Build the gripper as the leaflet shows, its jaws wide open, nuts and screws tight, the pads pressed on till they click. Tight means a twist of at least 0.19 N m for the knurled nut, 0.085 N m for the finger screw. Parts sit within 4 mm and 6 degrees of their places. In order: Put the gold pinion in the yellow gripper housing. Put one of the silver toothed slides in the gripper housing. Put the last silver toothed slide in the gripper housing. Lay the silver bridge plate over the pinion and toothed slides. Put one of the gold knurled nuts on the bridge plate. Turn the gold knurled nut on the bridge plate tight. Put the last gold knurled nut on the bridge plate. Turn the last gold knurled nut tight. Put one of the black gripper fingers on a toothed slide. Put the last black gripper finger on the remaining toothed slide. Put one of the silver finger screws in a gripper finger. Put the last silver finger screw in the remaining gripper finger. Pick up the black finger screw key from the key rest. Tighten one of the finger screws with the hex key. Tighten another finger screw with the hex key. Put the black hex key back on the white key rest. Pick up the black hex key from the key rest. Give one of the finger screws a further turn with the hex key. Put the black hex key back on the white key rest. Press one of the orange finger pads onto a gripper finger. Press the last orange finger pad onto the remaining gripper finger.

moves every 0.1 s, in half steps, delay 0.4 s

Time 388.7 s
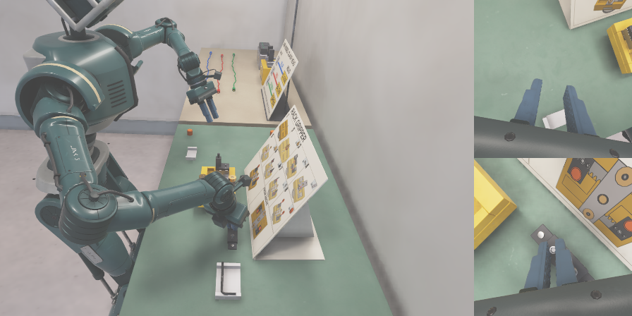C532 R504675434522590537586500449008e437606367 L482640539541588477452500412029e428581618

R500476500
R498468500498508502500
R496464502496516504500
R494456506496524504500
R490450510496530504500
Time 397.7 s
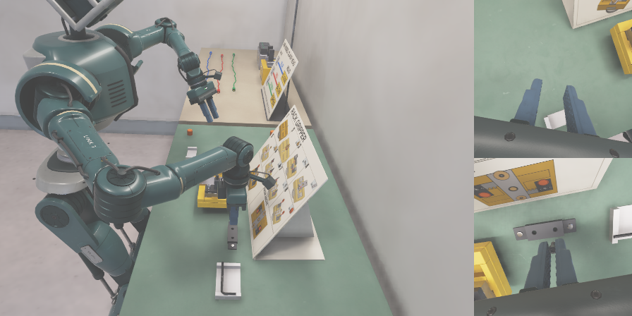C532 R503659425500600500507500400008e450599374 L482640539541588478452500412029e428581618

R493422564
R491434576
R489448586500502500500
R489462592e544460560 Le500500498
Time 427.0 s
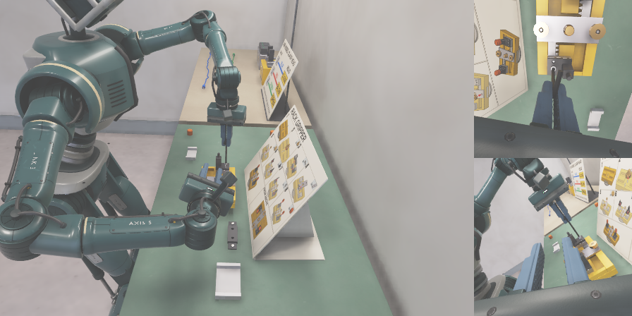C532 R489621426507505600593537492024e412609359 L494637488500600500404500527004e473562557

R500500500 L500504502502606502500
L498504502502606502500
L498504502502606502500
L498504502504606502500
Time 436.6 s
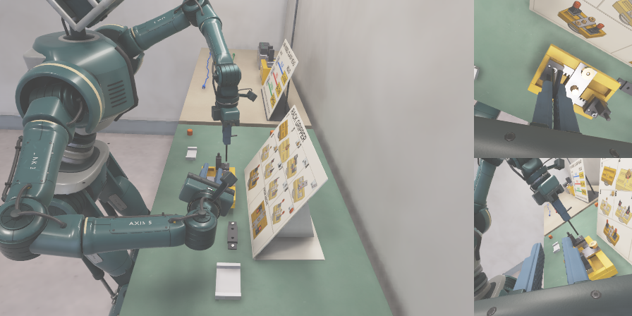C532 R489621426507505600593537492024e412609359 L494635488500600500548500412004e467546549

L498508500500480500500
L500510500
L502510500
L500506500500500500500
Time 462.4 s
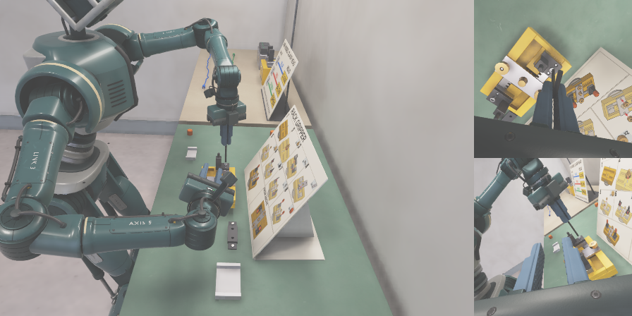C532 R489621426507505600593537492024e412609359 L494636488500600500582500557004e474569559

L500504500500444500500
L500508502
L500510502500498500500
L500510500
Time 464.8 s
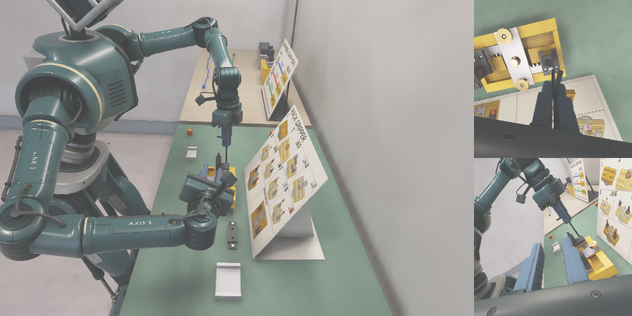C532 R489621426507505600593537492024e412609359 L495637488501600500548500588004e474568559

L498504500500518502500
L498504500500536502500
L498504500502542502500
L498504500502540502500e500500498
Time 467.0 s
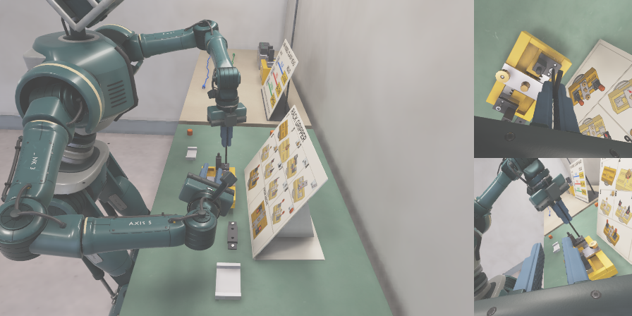C532 R489621426507505600593537492024e412609359 L495637488500600500593500537004e475570559

L500500500498402498500
L500500500498402498500e496482498
L500500502498410498500
L500502500498444500500
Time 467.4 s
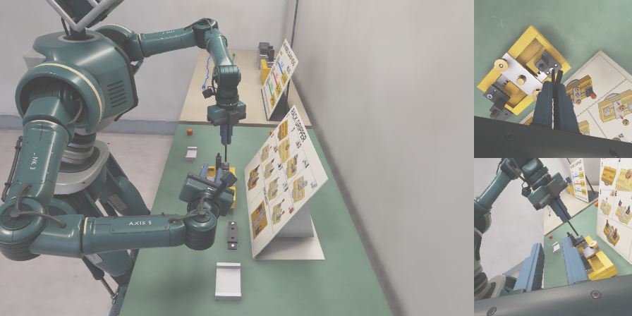C532 R489621426507505600593537492024e412609359 L494636488500600500577500563004e474568559

L500508500500480500500
L500510500
L500510500
hold
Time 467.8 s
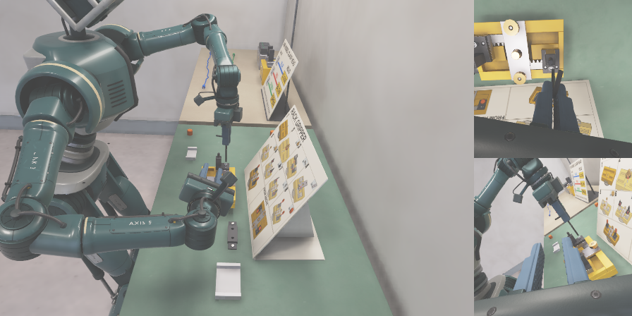C532 R489621426507505600593537492024e412609359 L494636488500600500516500599004e474565558

hold
hold
L500504500500512500500
L500504500500524500500
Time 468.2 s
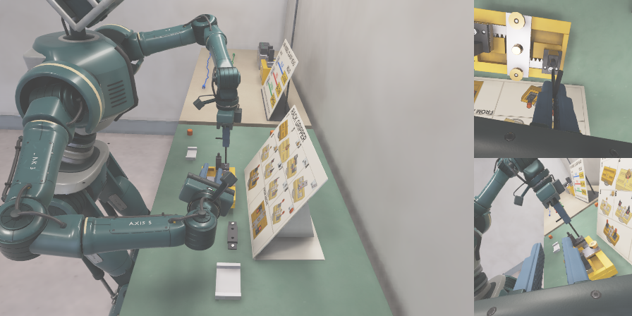C532 R489621426507505600593537492024e412609359 L494637488500600500507500600004e474566558

L500504500500530502500
L500504500500528502500
L500504500500518500500
hold
hold
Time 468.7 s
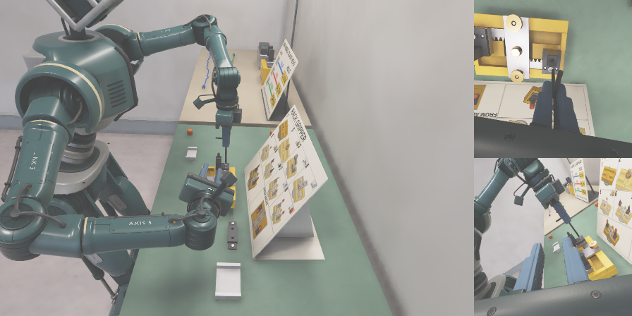C532 R489621426507505600593537492024e412609359 L494637488501600500515500599004e474566558

L500504500500520502500
L500504500500538502500
L498504500500544502500
L498504500500544502500
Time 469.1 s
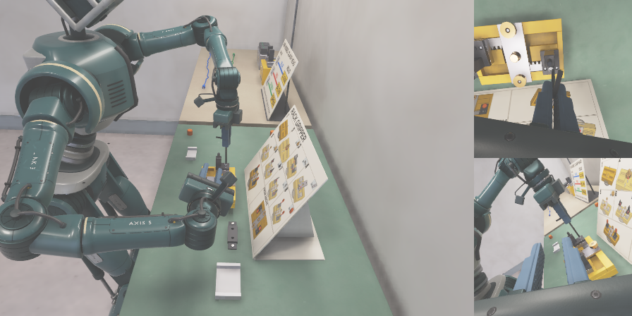C532 R489621426507505600593537492024e412609359 L494637488501600500528500596004e474567558

L498504500500528502500
hold
hold
L500504500502520500500
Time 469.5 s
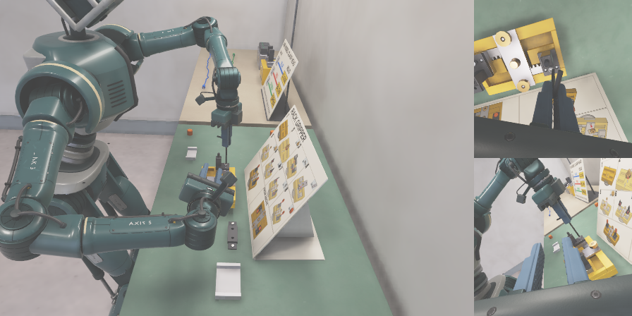C532 R489621426507505600593537492024e412609359 L495637488500600500549500587004e474568559

L500504500502538500500
L498504500500542502500
L498504500500540502500
L498504500500526502500
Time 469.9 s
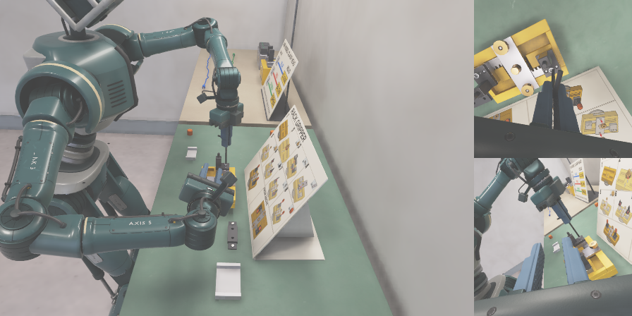C532 R489621426507505600593537492024e412609359 L495637488500600500560500580004e474568559

hold
hold
L500504502500520500500
L500504500502536500500e500498498
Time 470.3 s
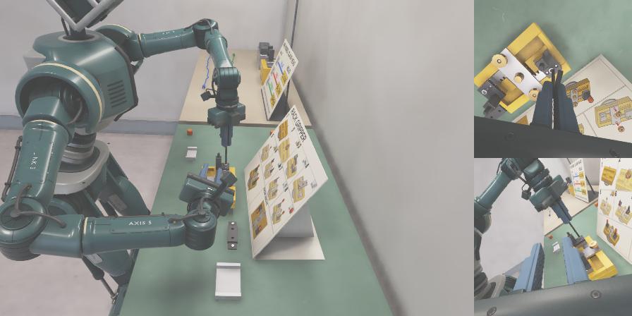C532 R489621426507505600593537492024e412609359 L495637488500600500579500561004e474569559

L500504500502534502500
L498504500502526502500
L496504498500522502500e504528504
L494504496500518502500e510592510
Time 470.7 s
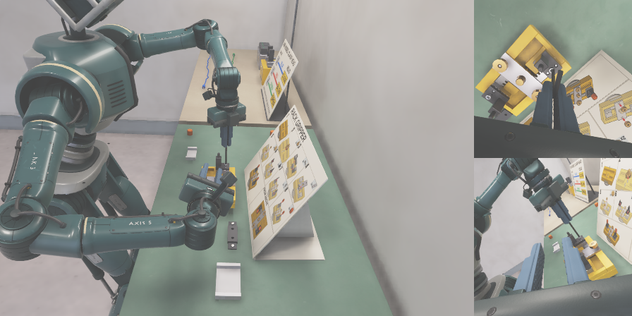C532 R489621426507505600593537492024e412609359 L495637488500600499585500553004e474570559

L498504500500508500500e508600510
L502504504500500500500e502548506
Le500510502
hold
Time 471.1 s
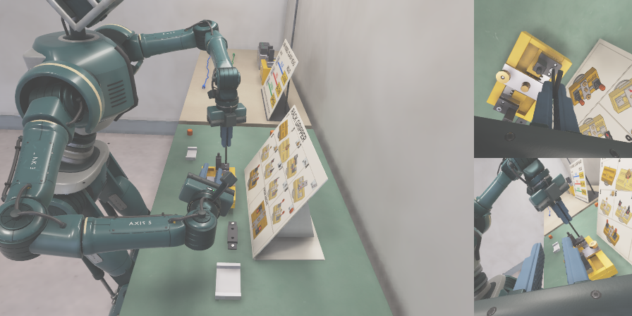C532 R489621426507505600593537492024e412609359 L494637488500600500595500532004e475578560

hold
L502504502500490500500
L502504502500478500500
L500502502502482500500
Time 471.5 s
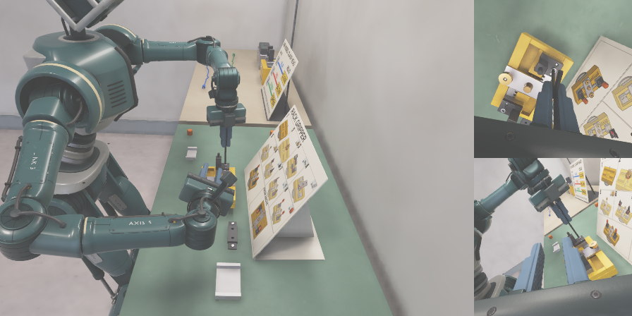C532 R489621426507505600593537492024e412609359 L494637488500600500595500531004e476584561

L500496502
L500492502500498500500
L500488500
L500480498500496500500
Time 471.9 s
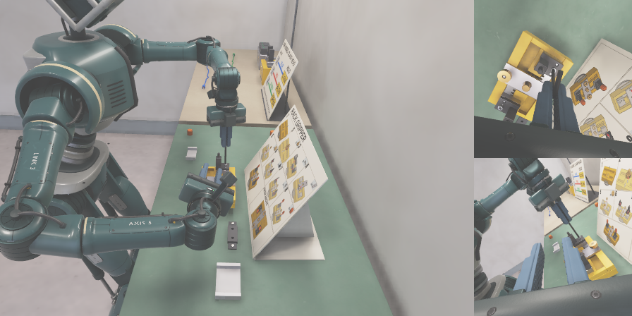C532 R489621426507505600593537492024e412609359 L494637488500600499591500540004e476584560

L498466494500490500500
L494450478500482500500
L488440460500476500500
L480448440500474498500
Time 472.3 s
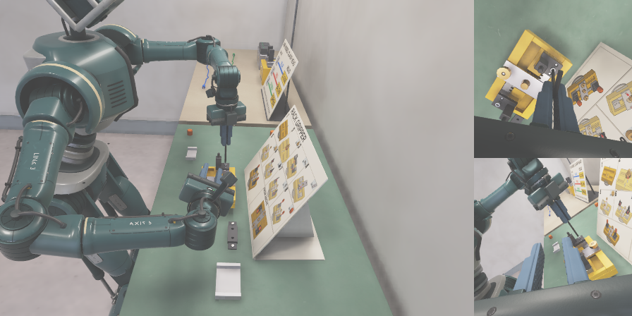C532 R489621426507505600593537492024e412609359 L494636488500600500591500542004e476583561

L475466424500472498500
L473488416500472500500
L473512416500472500500
L477536428498472498500
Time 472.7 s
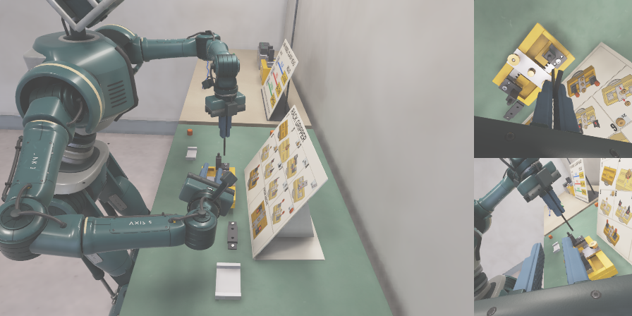C532 R489621426507505600593537492024e412609359 L493626484500600500585500553004e476578556

L482554442498474498500
L488554464498480500500
L494544484498482500500
L498528496498456498500
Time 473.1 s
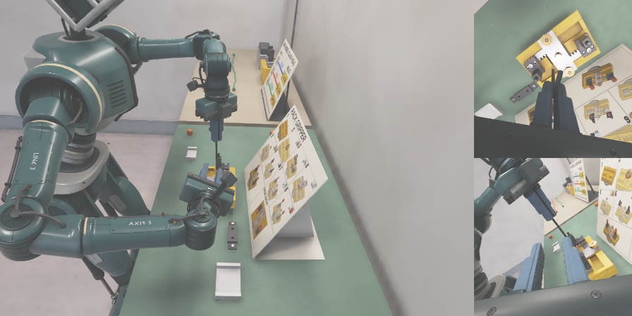C532 R489621426507505600593537492024e412609359 L487622466500600501571500570004e476575539

L500510500498422498500
L500500500498404498500
L500500502498398498500
L500500502498398500500
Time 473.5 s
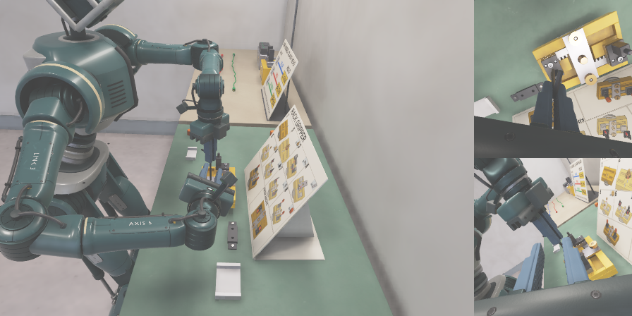C532 R489621426507505600593537492024e412609359 L484633457500600500558500581004e475581531

L502500500498400500500
L500500500498400498500
L498500500500398498500
L500498500500398498500
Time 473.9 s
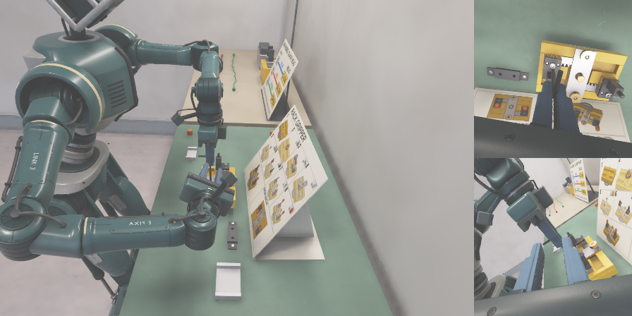C532 R489621426507505600593537492024e412609359 L484635457501600500494500600004e476581531

L500498500498398498500
L500500500498398498500
L500500500498398498500
L500500500498398498500
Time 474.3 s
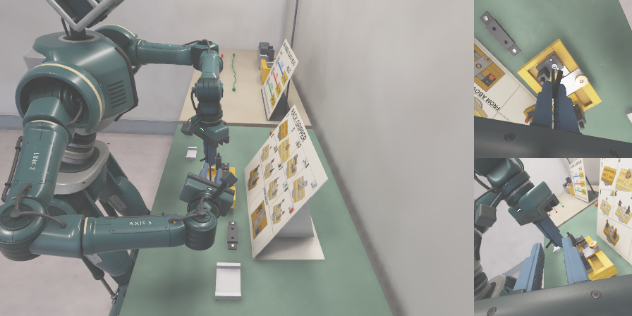C532 R489621426507505600593537492024e412609359 L484635457500600500426500567004e475580531

L500500500498400498500
L500500500498400498500
L500500500498398498500
L500500500498398498500
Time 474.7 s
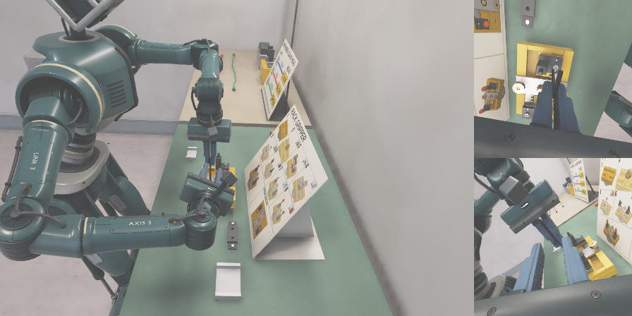C532 R489621426507505600593537492024e412609359 L484635457500600500400500496004e475580531

L500500500498398500500
L500500500498398500500
L500500500498398498500
L500500500500398498500
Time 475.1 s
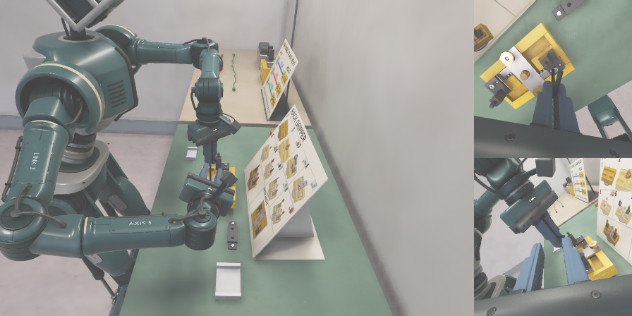C532 R489621426507505600593537492024e412609359 L484635457500600500431500427004e475579531

L500500500500398498500
L500500500498400498500
L500500500498402498500
L502500500498432500500
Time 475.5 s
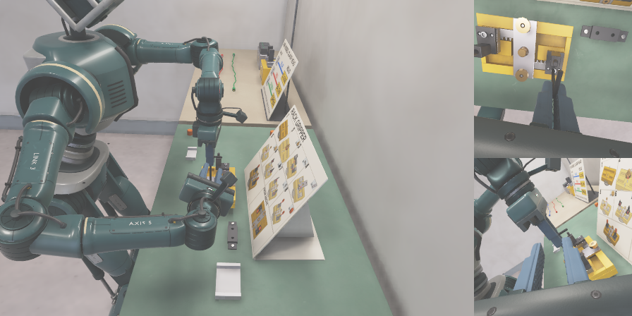C532 R489621426507505600593537492024e412609359 L484635457500600500502500400004e475578531

L500500500500474500500
hold
L500500500500500500500
hold
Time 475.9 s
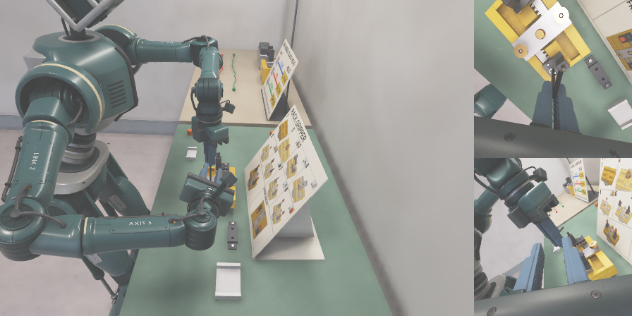C532 R489621426507505600593537492024e412609359 L484635457500600500571500430004e475577531

L496502498500502500500
L492504498500506500500
L492508498500506500500
L496510498
L500512498
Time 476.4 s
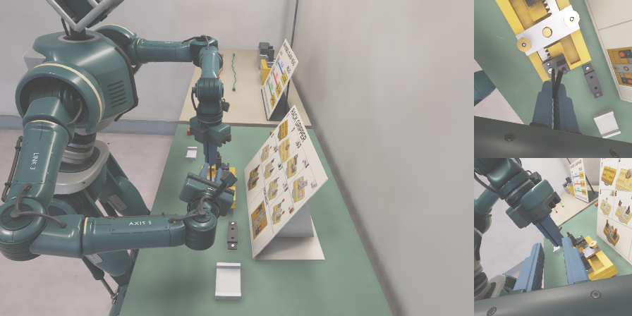C532 R489621426507505600593537492024e412609359 L484635457500600500579500438004e475577531

L500510500
L500506500
hold
hold
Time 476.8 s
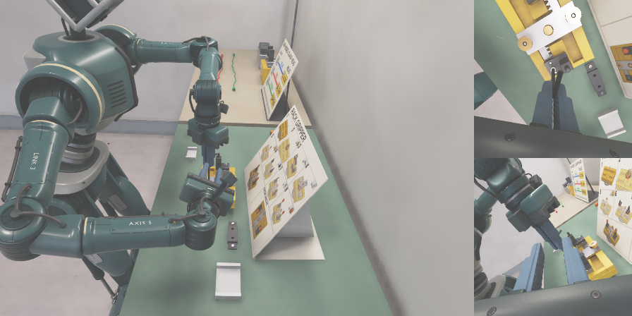C532 R489621426507505600593537492024e412609359 L483636457500600500577500436004e475578531

L500504500500542502500
L500504500502586502500
L500504500502600502500
L500504500502602502500
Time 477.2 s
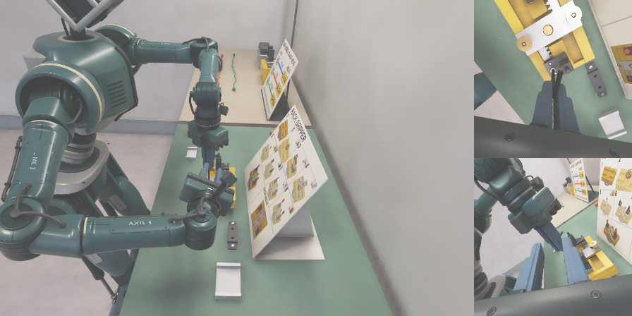C532 R489621426507505600593537492024e412609359 L483637457500600500577500436004e475578531

L500504500500602502500
L500504500500602502500
L500504500502602502500
L500504498502602502500
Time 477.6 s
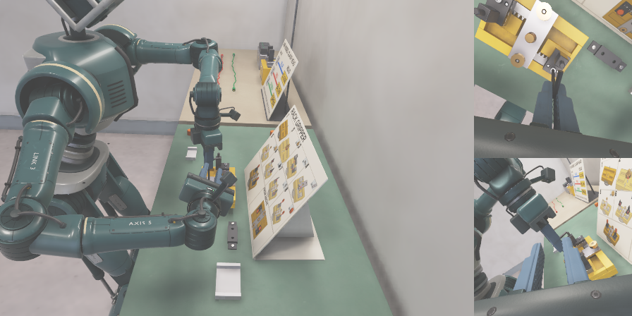C532 R489621426507505600593537492024e412609359 L483637457500600500527500404004e475579531

L500504500502600502500
L498504500500600502500
L500504500500602502500
L500502500502602502500
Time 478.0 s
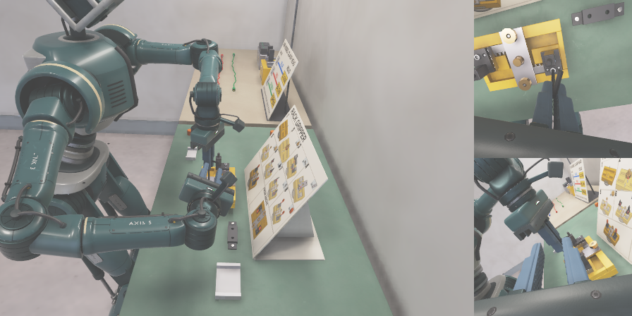C532 R489621426507505600593537492024e412609359 L483637457500600500444500417004e475580531

L500502500502602502500
L500502500502602502500
L500502500502602502500
L498502500502602502500
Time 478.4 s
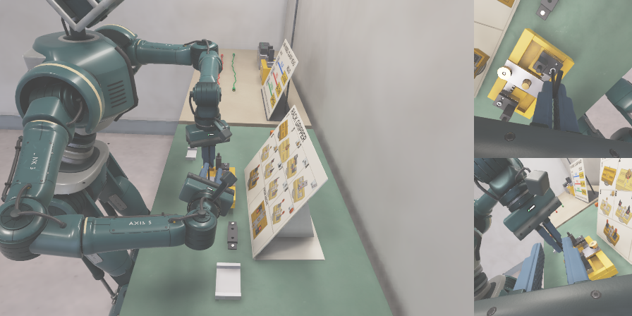C532 R489621426507505600593537492024e412609359 L483637457500600500405500469004e475580531

L500502500502602502500
L500502500502600502500
L500502500502600502500
L500502500502602502500
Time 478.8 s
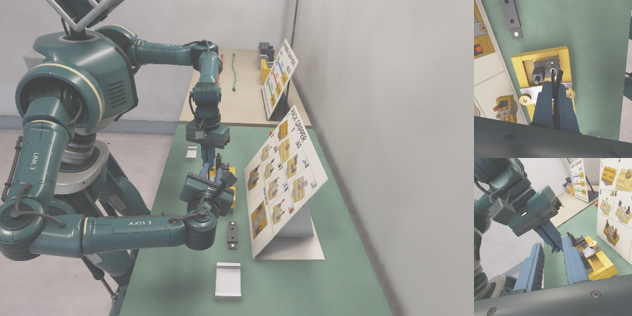C532 R489621426507505600593537492024e412609359 L483637457501600500410500544004e475581531

L500502500502600504500
L500502500502600502500
L498502500502600502500
L500502500502600502500
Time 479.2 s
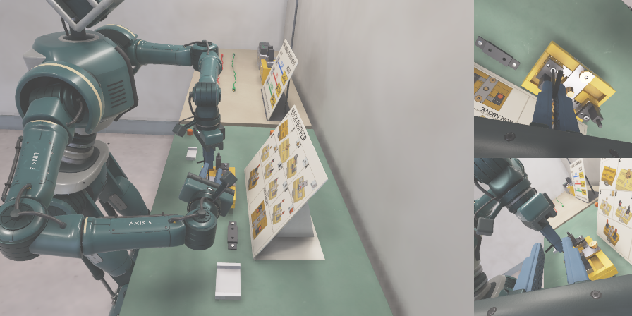C532 R489621426507505600593537492024e412609359 L483637457501600500467500594004e475581531

L500502500502600502500
L500502500502600502500
L500502500502602502500
L500500500502594502500
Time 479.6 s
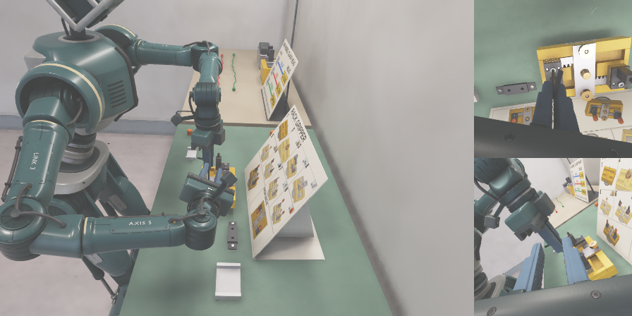C532 R489621426507505600593537492024e412609359 L483637457500600500550500587004e475581531

L500494500500558502500
L500486500500512500500
L500486500500458498500
L498494498498414498500
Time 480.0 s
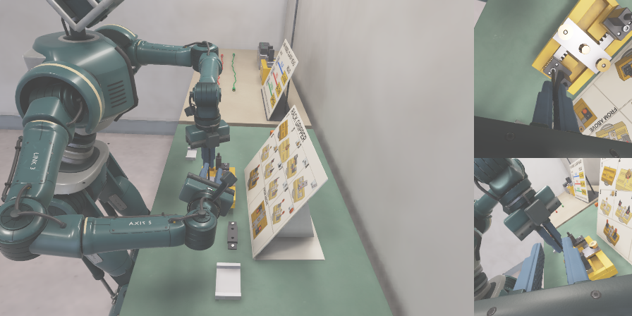C532 R489621426507505600593537492024e412609359 L483637457500600500593500537004e475582531

L500500500498396500500
L500500500498394500500
L500500500498394498500
L500500500498394498500
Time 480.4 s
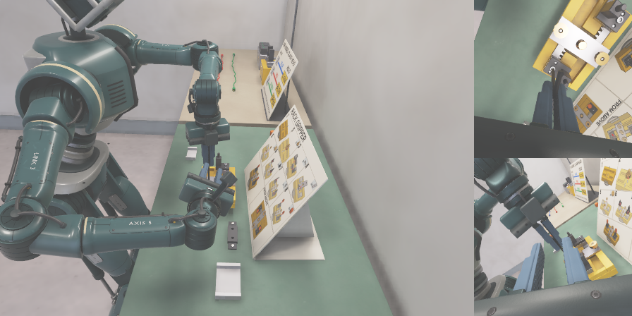C532 R489621426507505600593537492024e412609359 L483635457501600500585500552004e475580531

L502500500498392498500
L502500500498392498500
L500500500498394498500
L500500500498394498500
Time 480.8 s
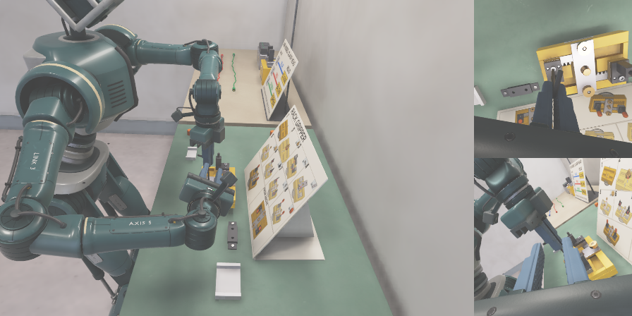C532 R489621426507505600593537492024e412609359 L483636457500600500521500598004e475580531

L500500500498394500500
L500500500498394500500
L500500500498392498500
L500500500498392498500
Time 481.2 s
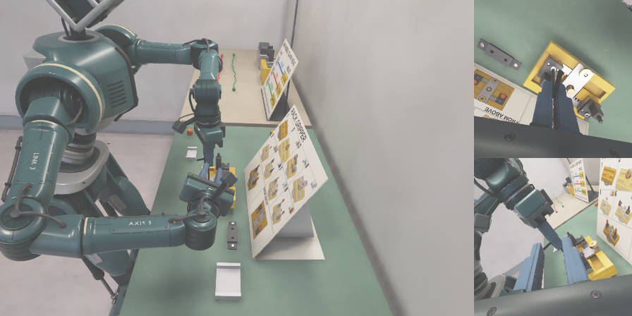C532 R489621426507505600593537492024e412609359 L483635457500600500451500587004e475579531

L500500500498394498500
L500500500498394498500
L500500500498392498500
L500500500498392498500
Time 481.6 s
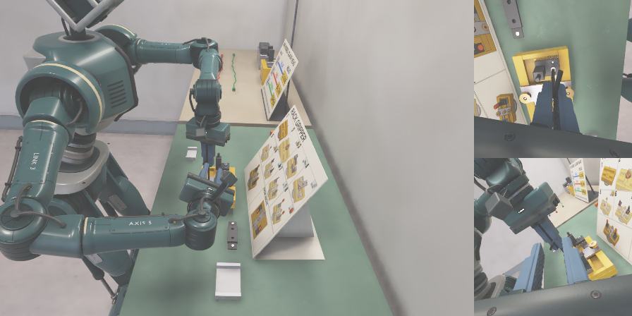C532 R489621426507505600593537492024e412609359 L483636457500600500403500524004e475579531

L500500500498394498500
L500500500498394500500
L500500500498394500500
L500500502500392498500
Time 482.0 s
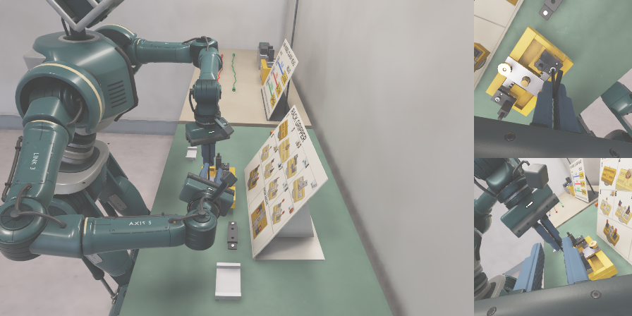C532 R489621426507505600593537492024e412609359 L483636457500600500416500446004e475578531

L500500500500392498500
L500498500498394498500
L500498500498394498500
L500500500498400500500
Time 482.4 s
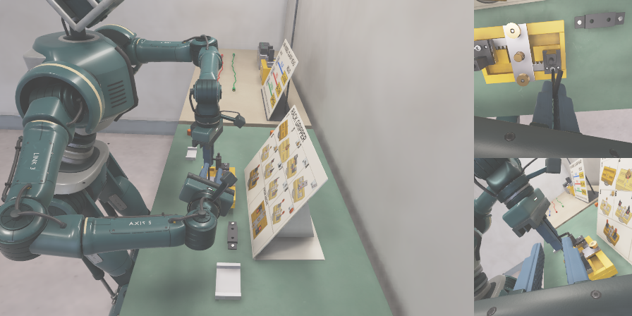C532 R489621426507505600593537492024e412609359 L483636457500600500482500402004e475577531

L500506500498438500500
L500510500500478500500
L500510500
L500508500
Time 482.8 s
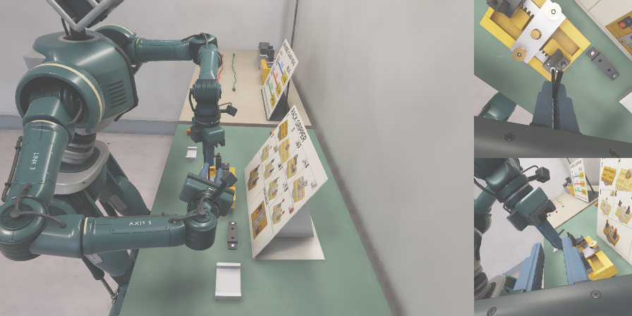C532 R489621426507505600593537492024e412609359 L483635457500600500559500419004e475575531

hold
L500502500
hold
hold
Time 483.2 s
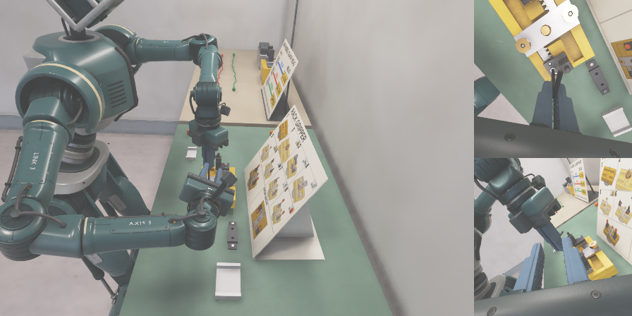C532 R489621426507505600593537492024e412609359 L483637457500600500573500431004e475575530

L500502500500546500500
L500502500502592500500
L500502500502606500500
L500502500502606502500
L500502500502606502500
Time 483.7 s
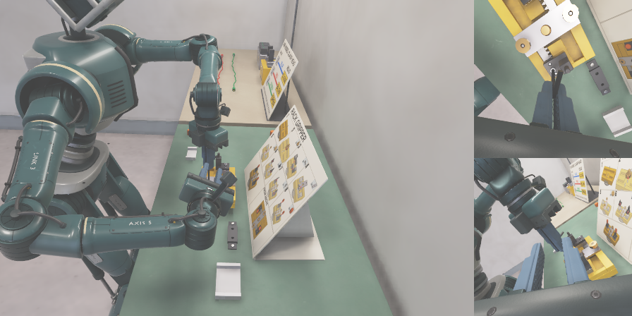C532 R489621426507505600593537492024e412609359 L483637457500600500569500428004e475576531

L500502500502608502500
L500502500502608502500
L500502500502606502500
L500502500502606502500
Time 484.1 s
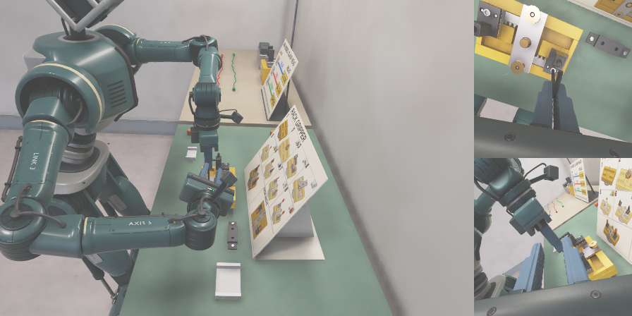C532 R489621426507505600593537492024e412609359 L483637457500600500507500400004e475577531

L500502500502606502500
L500502500502606502500
L500502500502608502500
L500502500502608502500
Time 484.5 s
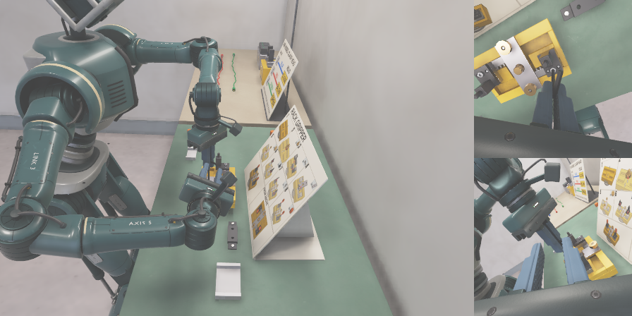C532 R489621426507505600593537492024e412609359 L483638457500600500432501427004e475578531

L500502500502606502500
L500502500502606502500
L500502500502606504500
L500502500502606504500
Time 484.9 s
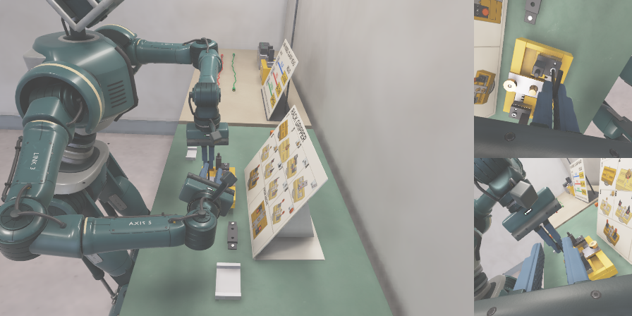C532 R489621426507505600593537492024e412609359 L483638457501600500400501499004e475579531

L500502500502608502500
L500502500502608502500
L500502500502606502500
L500502500502606502500
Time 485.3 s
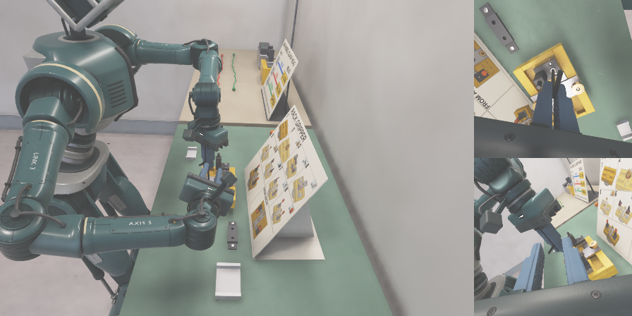C532 R489621426507505600593537492024e412609359 L483638457500600500431500572004e475580531

L500502500502606502500
L500502500502606502500
L500502500502608502500
L500502500502608502500
